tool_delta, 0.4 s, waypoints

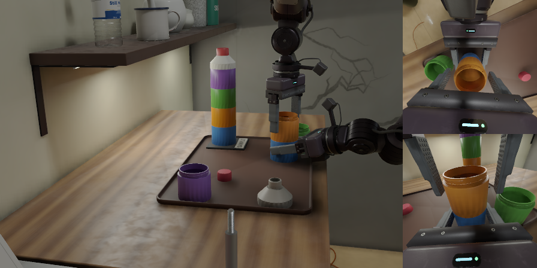R 198 358 1095, -77 28 57, 60 0 80, 68. L 202 297 1093, 0 100 1, -66 0 -75, 89. Base. Camera 393, -1 28 96, 100 3 0

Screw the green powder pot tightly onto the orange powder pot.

R500500500500500500491 L500500473500500466500 B500500500
